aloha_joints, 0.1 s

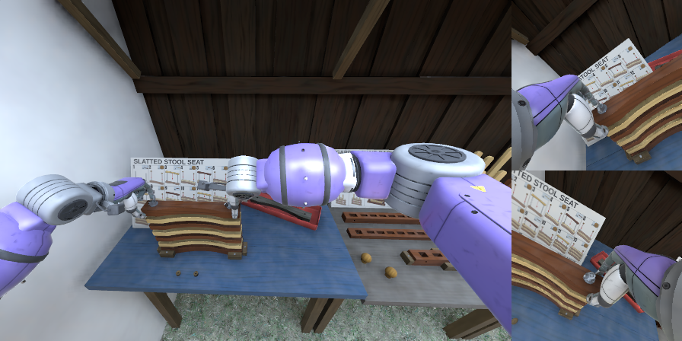R joints 97 15 -98 100 49 -74 96, 477 78 1064, 0 14 -99, 100 0 0, 23, tips 15 19 124, 15 70 125, 6 45 63, -10 43 56. L joints 15 61 0 121 42 -64 30, 462 344 1083, 26 0 -97, -97 -1 -26, 32, tips 15 -14 124, 14 -79 125, 6 -44 74, -10 -40 66. Torso joints 534. Base. Head 2 33. Camera 99 3 1450, 84 3 -55, 4 -100 0
[0.263, 1.058, -0.007, 2.104, 0.735, -1.111, 0.528, 0.34, 0.015, -0.014, 0.124, 0.014, -0.079, 0.125, 0.006, -0.044, 0.074, -0.010, -0.040, 0.066, 1.702, 0.262, -1.711, 1.739, 0.863, -1.295, 1.672, 0.24, 0.015, 0.019, 0.124, 0.015, 0.070, 0.125, 0.006, 0.045, 0.063, -0.010, 0.043, 0.056, 0.534, 0.000, 0.000, 0.000, 0.035, 0.577]

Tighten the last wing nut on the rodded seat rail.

[0.284, 1.047, -0.029, 2.109, 0.720, -1.124, 0.537, 0.36, 0.015, -0.014, 0.124, 0.014, -0.083, 0.125, 0.006, -0.044, 0.074, -0.010, -0.040, 0.066, 1.699, 0.263, -1.713, 1.740, 0.861, -1.291, 1.669, 0.09, 0.014, 0.041, 0.119, 0.018, 0.048, 0.119, 0.006, 0.045, 0.063, -0.010, 0.042, 0.056, 0.534, 0.000, 0.000, 0.000, 0.035, 0.577]
